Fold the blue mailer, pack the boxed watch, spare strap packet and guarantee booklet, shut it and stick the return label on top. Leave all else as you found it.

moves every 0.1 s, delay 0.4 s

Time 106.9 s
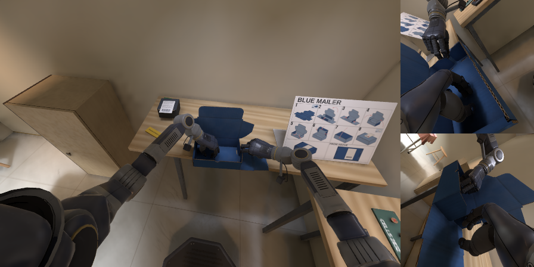C549 R557659355480581555410462523024t515527624i523567625m507567625r490540566l478539560e599618249 L510664354500600501401500511020t515470624i524436625m506436625r490459564l478460557e441618297

R485502514508495499500 Lr500500501
R490501512506497499500m499501500
R493501509504499499500
R496500505 Lt500500501
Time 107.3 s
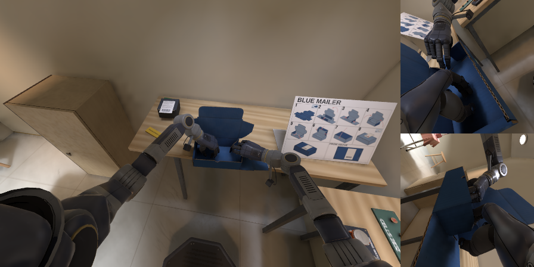C549 R545660358473569568409459506024t515527624i523567625m507566625r490540566l478539560e591623250 L510664354500600501401500511019t515470624i524436625m506436625r490459563l478460557e441618297

Rm500501501
R502500497m500501501 Lm500499500
R505500493498501501500 Lt500501500
R510499488494503501500 Ll501500501
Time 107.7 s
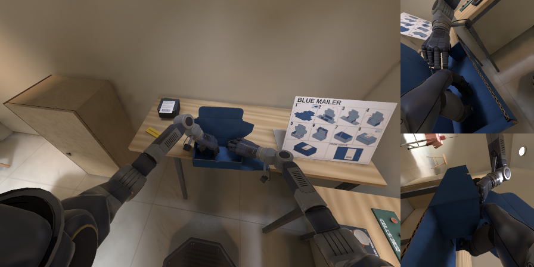C549 R542660362472565571409460501024t515527624i523567625m506566625r490540566l478539560e589623254 L510664354500600501401500511019t515470624i524435625m506436625r490459564l478460557e441618297

R515498484491505501500m501501500
R520498486490506501500e513497486
R522498491489507501500m501500500e515493492 Lt500498500i500501500m500501500
R526497497488505500500m500499500 Lt500497500m500502500r500500499l500500499
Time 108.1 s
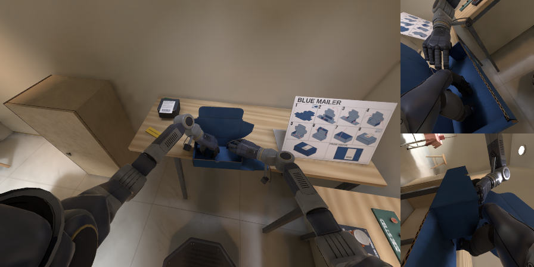C549 R544660359473567569409459505024t515527624i523567625m506567626r490540566l478539560e590624250 L510664354500600501401500511020t515470624i524435625m506435625r490459564l478460557e441618297

R528496502488503499500 Lr500500498l500500498
R529495501489503501500 Lr500500497
R528495496490504503500t500498500i500501500m500501500 Lt500499500l500500498
R527494486491505507500e510494491 Lm500499500l500500499
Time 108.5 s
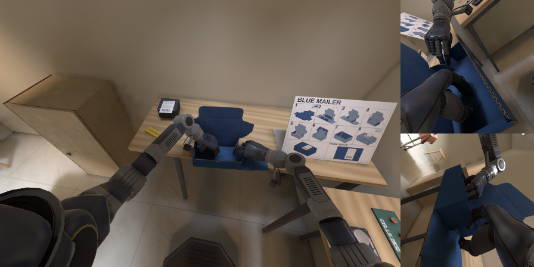C549 R555659355478578559411460520024t515527624i523567625m507567626r490540566l478539560e596621247 L510664354500600501401500510020t515470624i524436625m506436625r490459564l479460558e441618297

R525493477492505512500t500497500i500503500m500503500e506500480 Li499500500r500500501
R521495472493506515500e499506475 Lt499500500l500500501
R517497471493507516500t500498500i500503500m500503500e494509473 Lm500499500l500500502
R509503471493507516500e490511474 Lt500501500r499500502
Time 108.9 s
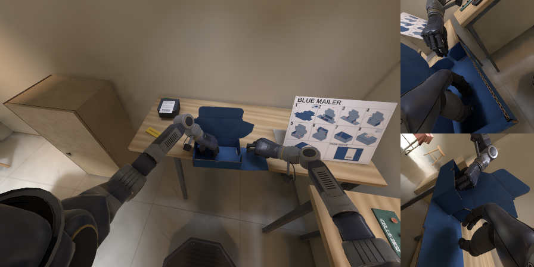C549 R567657352477585548414459531026t515526624i523567625m507567626r490540566l478539560e601617246 L510664354500600501401500510019t515470624i524436625m506437625r490460561l479460556e441618297

R500509472494506515500t500499500 Lt500499500
R496510478495504511500t500499500 Lt501497500i500501500m500501500r499500500
R496508486496503507500 Lt501495500i500502500m500502500r500499498l501500499
R497504493498502504500 Lt501494499r500500497l501500498
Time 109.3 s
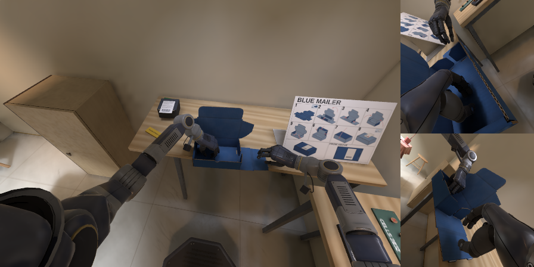C549 R574656339461582542430444545031t515524624i523570625m507570626r490540566l478539560e599621234 L510664354500600501401500511020t515470624i523436625m506436625r490460563l478460557e441618297

Lt501496500i500502500r500500497
Lt500498500i500501500m500499500r500499497l500500498
R500500500 Lt500499500r500499499
Lr500499500
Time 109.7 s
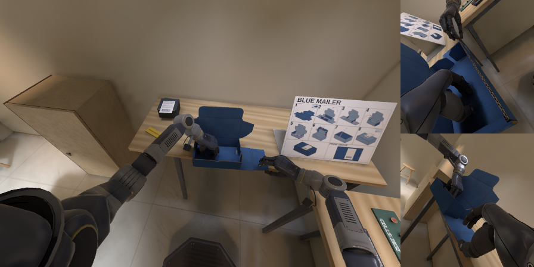C549 R573659332453579540440438551032t515523624i523571625m507571626r490540566l478539560e593625228 L510664354500600501401500511019t515470624i523435625m506437625r490459562l479460556e441618298

R500501500 Lt500501500i500500501m500499500r500500502l500500501
R500502501 Lr500501502l501500502
R499506502 Li500499500r500501503
R498512503499500499500 Ll501500502
R498514505 Lr500500502
R499513506500500500500 Lt500499500i500499500
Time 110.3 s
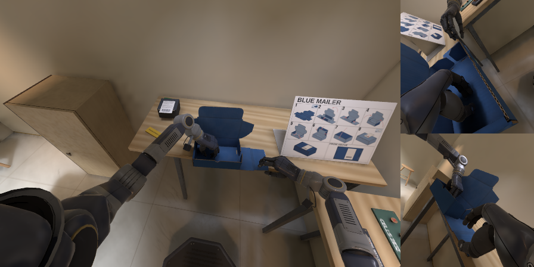C549 R573659332453579540440438551032t515523624i523571625m507571626r490540566l478539560e593625228 L510664354500600501401500511019t515470624i523436625m506436625r490459561l478460555e441618297

R500511506502500502500 Lt500497500i500501500m500501500r500500499
R501508506504500504500 Lt500495500i500502500m500502500r500499498l500500498
R501504507505500505500 Lt500494499r500500497
R501501507504500505500 Lt500496500r500500497l500500498
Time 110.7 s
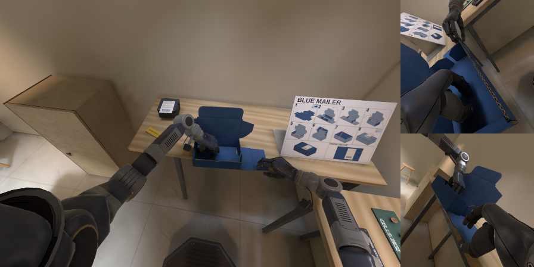C549 R573664333454579540440439552032t515523624i523571625m507571626r490540566l478539560e593625232 L510664354500600501401500510020t515470623i524436625m506436625r490460564l479460557e441618297

R501496506503500503500 Lt500497500i500501500m500499500r500500497l500499498
R501490504503500502500 Lt500499500r500499499
R501483501505500503500e502499498
R500477501509500505500e500500496 Lt499500500m500499500r500500502l501501501
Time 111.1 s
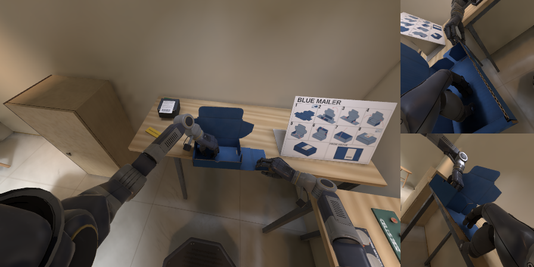C549 R573667336449574544444433548032t515523624i523571625m507571626r490540566l478539560e592625236 L510664354500600501401500510018t515470624i524435625m506437625r490459562l479460556e441618297

R497473501509500505500 Li499500500l501501502
R492471502507500504500 Lr500501503
R488471502 Lt500501500i500499500l500500502
R485471502500500502500 Lm500499500
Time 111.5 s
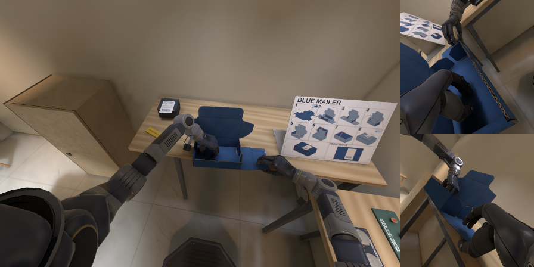C549 R573661338445568549447427543033t515523624i523571625m507571626r490540566l478539560e592625236 L510664354500600501401500510019t515470624i524436625m506436625r490459560l478459554e441618297

R481473503498500502500e499500494 Lr500500501
R477475503498499502500t500503500e500500495 Lt500498500i500501500m500501500
R474478502498499501500e497502496 Lt501494499i500503500m500503499r500499498l500500499
R472482502498500501500t500504500e494503497 Lt501492499r500500497l500500498
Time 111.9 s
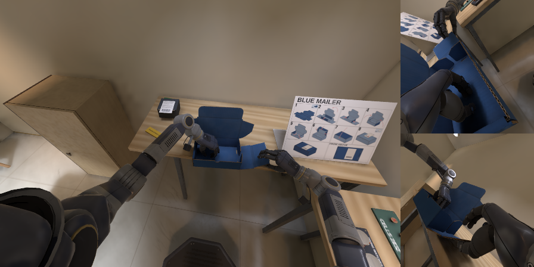C549 R570648339442561554451421537035t515521624i523571625m507571626r490540566l478539560e590627233 L510664354500600501401500510019t515470624i523436625m506436625r490460563l479460557e441618297

R470485502e492504497
R468489501500500502500e491505498 Lt500495499r500500497l501499498
R468494501 Lt500499500i500501500m500499501l501499498
R470498502500500500500 Lt500501500i499500500m500498501l500499498
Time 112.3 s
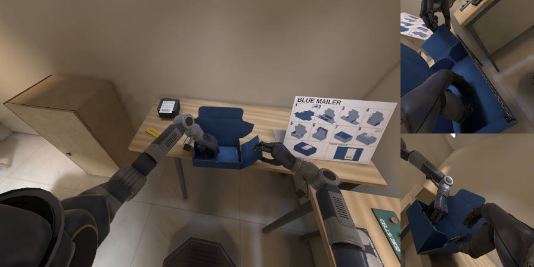C549 R559638340440561552452421539034t515521625i523571625m507571626r490540566l478539560e589627231 L510664354500600501401500510019t515470623i524436625m506437624r490459563l478460557e441618297

R476501502 Lt500502501r499499500l500500499
R483502501500500499500 Li500499501r499500501l500501501
R490502500t502502499 Lt500503501m500499501r500500502l500501502
Rt503502499 Lr500500503l500501503
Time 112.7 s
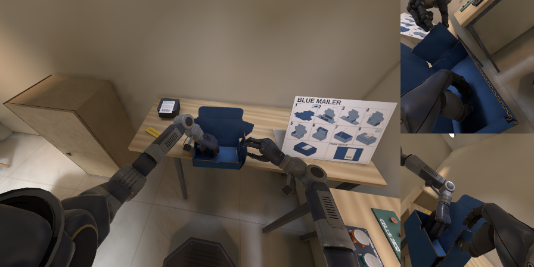C549 R546634341439561551454420539032t514523625i523571625m507571626r490540566l478539560e585629231 L510664354500600501401500510014t516467623i524437625m507438624r490459559l479459554e441618297

Lr500500503
Rt504502500 Lt500503501m500498500l501500502
Rt504501500 Lr500500502
R498501500497501501500 Lt500504501l501500501
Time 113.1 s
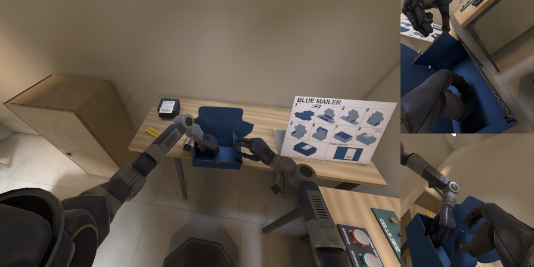C549 R540634341440561551453421540032t513523624i523571625m507571626r490540566l478539560e583630231 L510664354500600501401500511015t515467623i523437625m506437625r490459561l478460555e441618297

R498501501494501502500t504500500 Li500498500
R498502503490502503500t504500501e511495503
R497504504486504503500 Lr500501501l500500501
R497504504483504504500t504499501 Li500498501
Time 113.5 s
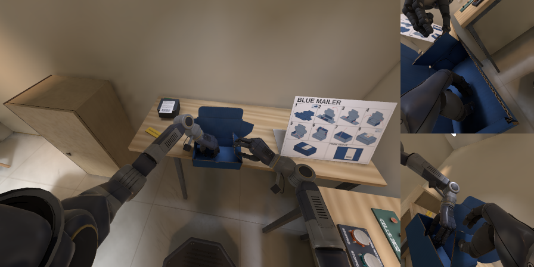C549 R540634341440562551454422541031t514524624i523571625m507571626r490540566l478539560e583630231 L510664354501600501401500511016t515467623i523437625m506435625r490459564l479460557e441618297

R497503505483504505500 Lt500503501
R497504505483504504500t503498500e519488509 Lm500501500
R498504505482505504500t502498500e521486510 Lr500500499l500500499
R498504505483505503500e520485511
